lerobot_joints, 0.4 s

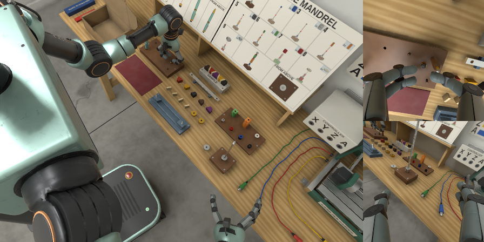R joints -41 58 102 -14 25 119, 408 -351 104, 75 55 -36, 66 -65 38, 126, tips 0 -75 146, 12 74 147, -12 74 147. L joints 27 7 73 7 -99 107, 559 294 49, 0 0 -100, 32 -95 0, 22, tips 0 20 129, 12 -19 131, -12 -19 130. Torso joints 841. Base. Camera 170 -336 927, 27 35 -90, 84 -54 4
{"right_j1.pos": -41.2, "right_j2.pos": 58.1, "right_j3.pos": 102.0, "right_j4.pos": -13.8, "right_j5.pos": 24.6, "right_j6.pos": 118.6, "right_grip.pos": 100, "right_thumb_x.pos": 0.0, "right_thumb_y.pos": -74.9, "right_thumb_z.pos": 145.6, "right_index_x.pos": 11.5, "right_index_y.pos": 73.6, "right_index_z.pos": 146.7, "right_middle_x.pos": -11.5, "right_middle_y.pos": 73.6, "right_middle_z.pos": 146.7, "left_j1.pos": 26.9, "left_j2.pos": 7.4, "left_j3.pos": 72.6, "left_j4.pos": 6.7, "left_j5.pos": -99.4, "left_j6.pos": 106.6, "left_grip.pos": 17, "left_thumb_x.pos": 0.0, "left_thumb_y.pos": 20.0, "left_thumb_z.pos": 129.3, "left_index_x.pos": 11.5, "left_index_y.pos": -18.7, "left_index_z.pos": 130.7, "left_middle_x.pos": -11.5, "left_middle_y.pos": -19.4, "left_middle_z.pos": 130.2, "t1.pos": 840.9, "forward.pos": 0.0, "left.pos": 0.0, "turn_left.pos": 0.0}

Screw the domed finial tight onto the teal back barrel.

{"right_j1.pos": -41.2, "right_j2.pos": 58.1, "right_j3.pos": 102.0, "right_j4.pos": -13.8, "right_j5.pos": 24.6, "right_j6.pos": 118.6, "right_grip.pos": 100, "right_thumb_x.pos": 0.0, "right_thumb_y.pos": -74.9, "right_thumb_z.pos": 145.6, "right_index_x.pos": 11.5, "right_index_y.pos": 73.6, "right_index_z.pos": 146.8, "right_middle_x.pos": -11.5, "right_middle_y.pos": 73.6, "right_middle_z.pos": 146.8, "left_j1.pos": 26.7, "left_j2.pos": 7.1, "left_j3.pos": 69.6, "left_j4.pos": 6.5, "left_j5.pos": -96.1, "left_j6.pos": 106.3, "left_grip.pos": 13, "left_thumb_x.pos": 0.0, "left_thumb_y.pos": 17.1, "left_thumb_z.pos": 128.8, "left_index_x.pos": 11.5, "left_index_y.pos": -16.3, "left_index_z.pos": 130.3, "left_middle_x.pos": -11.5, "left_middle_y.pos": -16.5, "left_middle_z.pos": 130.2, "t1.pos": 840.9, "forward.pos": -0.2, "left.pos": 0.2, "turn_left.pos": 0.0}
